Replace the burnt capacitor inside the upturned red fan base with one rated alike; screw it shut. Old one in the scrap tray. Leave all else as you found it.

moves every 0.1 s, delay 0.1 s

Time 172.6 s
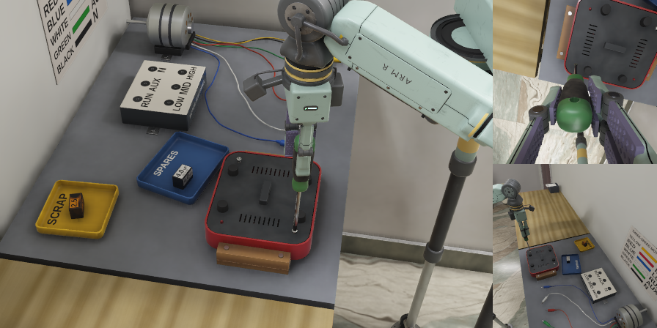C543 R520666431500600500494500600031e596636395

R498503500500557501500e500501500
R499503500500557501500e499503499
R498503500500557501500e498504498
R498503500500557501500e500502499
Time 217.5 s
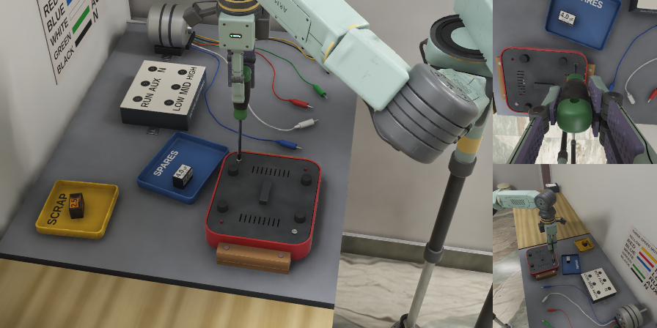C543 R497666474500600500501500600031e554627407

R500500502500445499500e499499501
R500499502500444500500e500498502
R500500502500445500500e498501501
R499500502500445500500e497502500
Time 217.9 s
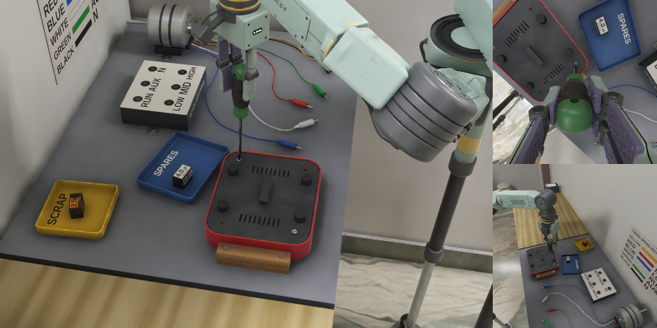C543 R497665475500600500428500570031e553627408

R498500502500444500500e501495502
R498500501500445500500e504492503
R499500501500448500500e506491503
R499502500500466500500
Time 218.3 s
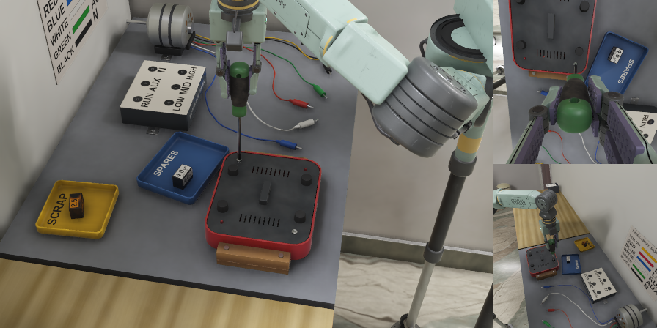C543 R497665475500600500400500498031e553625408

R500504500500490500500
R501504500501521500500
R501503499501544500500e483528491
R501503499501555500500e483529492
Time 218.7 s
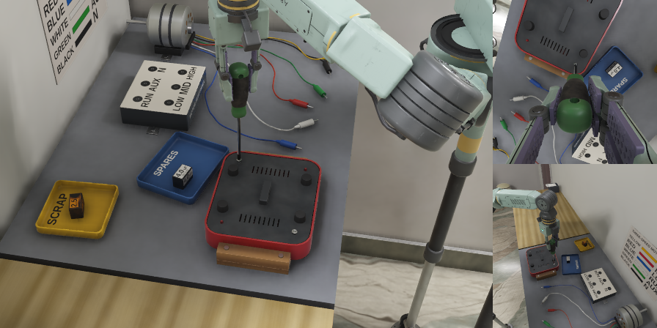C543 R497666476500600500402500480031e554625409

R501503499501555500500
R501503499501557500500e487523496
R500503498501557500500e493515497
R500503498501557500500e500505498
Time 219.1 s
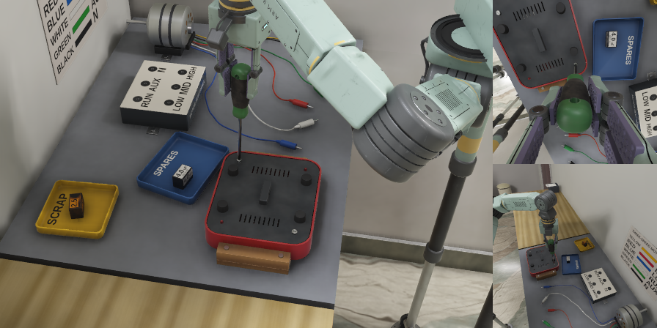C543 R497666475500600500417500556031e547635406

R500503498500557500500e503500498
R500503499500557500500e501501498
R499503498500557500500e500503498
R499503498500558500500e502500499
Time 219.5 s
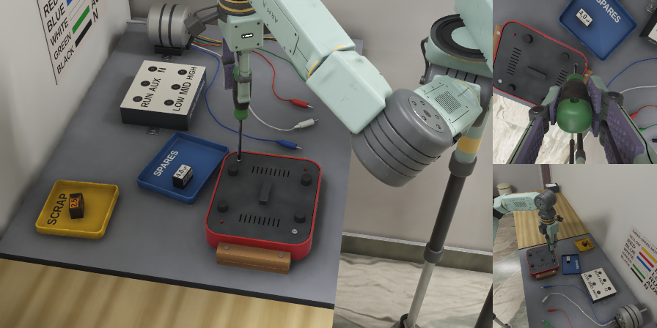C543 R497666474500600500483500599031e547636406

R499503499500557500500e499504499
R498503499500557500500e498505499
R498503499500558500500e500501500
R498503499500558500500e502498500
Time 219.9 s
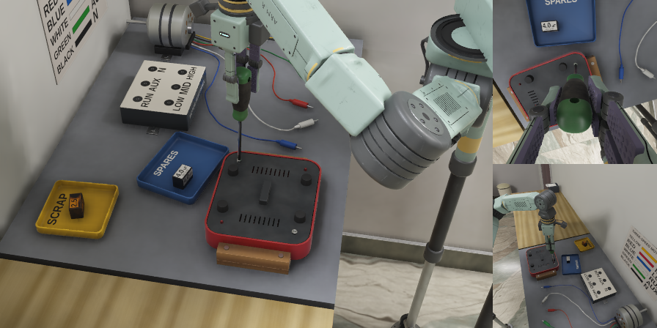C543 R497666474500600500560500580031e547637406

R498503500500557500500e498502500
R498503500500558500500e497503500
R498503501500558500500e499500500
R498503501500558500500e499501500
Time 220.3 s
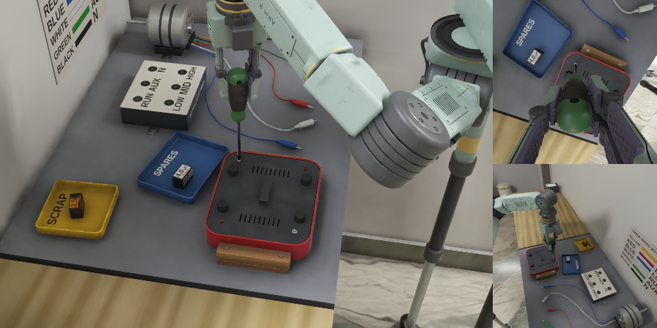C543 R496666474500600500599500511031e547636406

R499503501500557500500e499500501
R499503501500556500500e499502500
R499503502500557501500e498502500
R499503502500558501500e498502500
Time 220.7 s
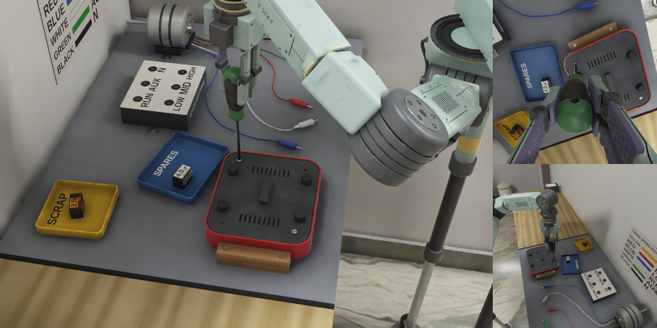C543 R495666474500600500576500435031e546636406

R500503502500553500500e498503500
R500503501501535500500
Re500504498
hold
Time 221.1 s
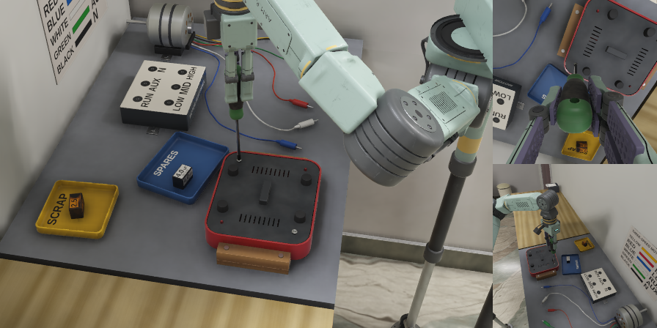C543 R495666475500600500518500402031e545637407

hold
R499501500500498500500
R499499500500492500500
R500498499500474501500
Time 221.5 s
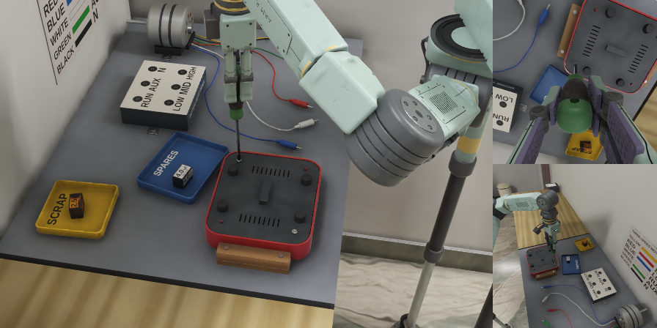C543 R495666475501600500517500401031e545636407

R500498498500456501500
R500499498500447501500
R500500498500445500500e513484502
R501500498500445500500e504497500
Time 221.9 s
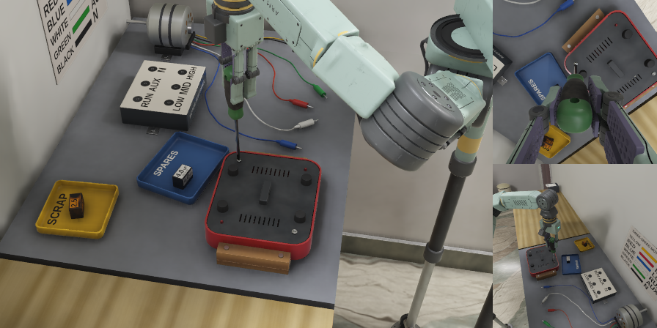C543 R495666474500600500565500424031e551629408

R501500498500445500500e503498500
R501500499500444500500e504497500
R502500499500444500500e502499499
R502500500500445500500e500502499
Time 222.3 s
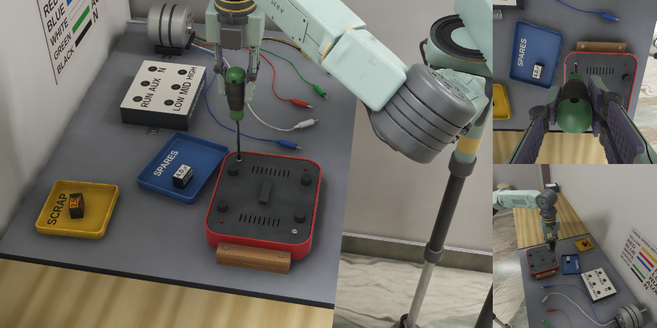C543 R496666474500600500600500495031e553627408

R502500500500446500500e501500500
R502500500500445500500e501499500
R502499500500444500500e500501499
R501500501500445499500e498502499
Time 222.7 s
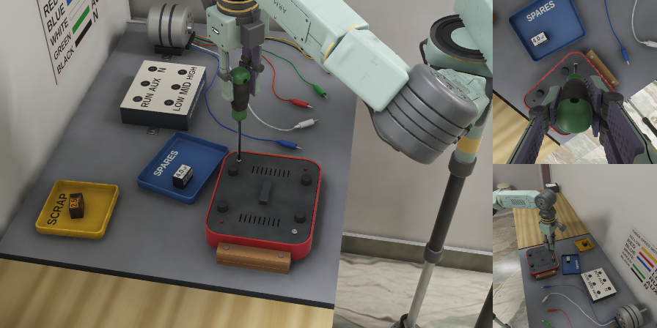C543 R497666474500600500573500569031e554627407

R501500501500444499500e500500500
R501500502500445500500e501498501
R501500502500445500500e500501500
R501500502500445500500e498502500
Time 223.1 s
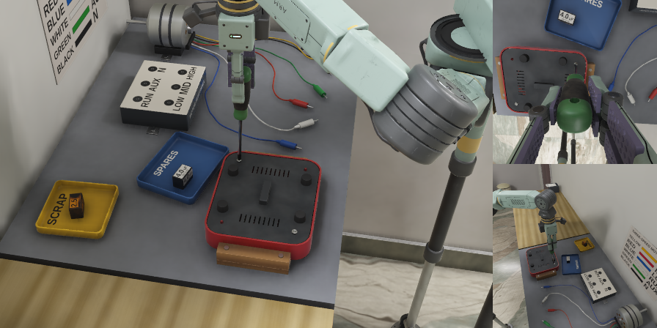C543 R497666474500600500501500600031e553627407

R500500502500444500500e499500500
R500500502500444500500e499498501
R499500502500445500500e498500501
R499500501500445500500e497502501
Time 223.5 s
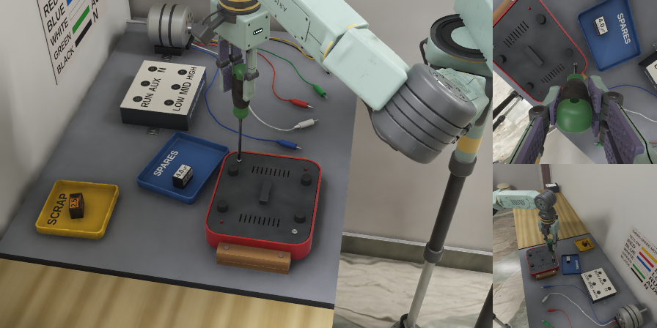C543 R497666475500600500428500570031e553627407

R499500501500444500500e502496502
R499500501500444500500e504492503
R499500501500448500500e505491503
R499502500500468500500
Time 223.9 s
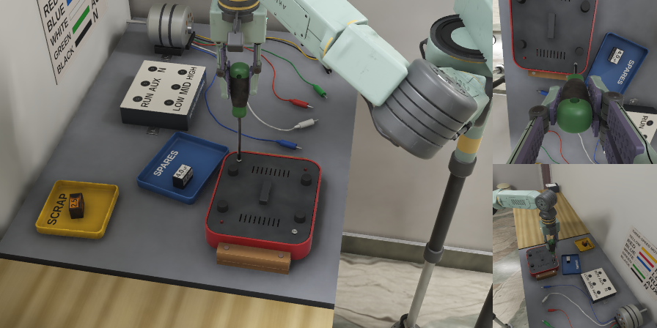C543 R497666475500600500400500496031e553626408

R499504500500491500500
R500503500500521500500
R501503499501543500500
R501503499501555500500
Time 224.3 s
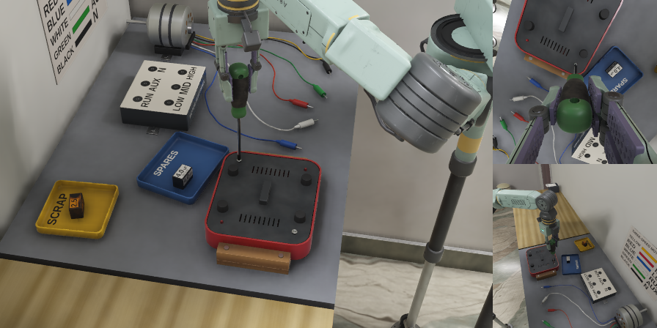C543 R497666476500600500404500472031e553625408

R501503499501557500500
R501503499500557500500e490519496
R501503498501557500500e498509497
R500503498501557500500e501505497
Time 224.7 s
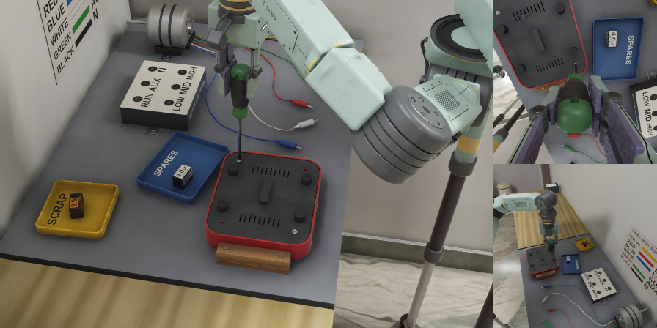C543 R497666475500600500417500556031e547635406

R500503498500558500500e500504498
R499503499500557500500e499503499
R499503498500557500500e499503499
R499503498500557500500e501501499
